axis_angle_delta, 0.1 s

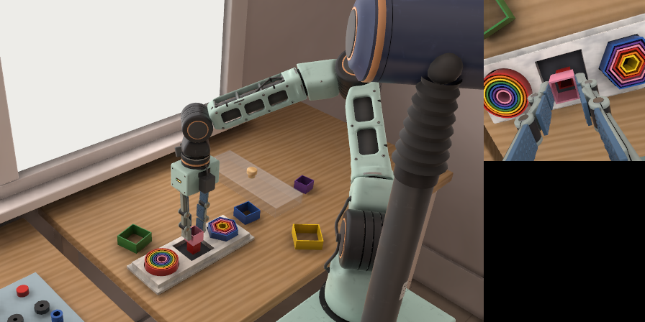R 474 28 81, 0 0 -100, -1 -100 0, 31. Base. Camera -376 784 970, 58 -62 -52, -70 -71 7

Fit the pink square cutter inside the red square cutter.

position: 0.1 -0.1 -0.3; rotation: -0.01 -0.09 1.00 0.2; gripper: 2.8
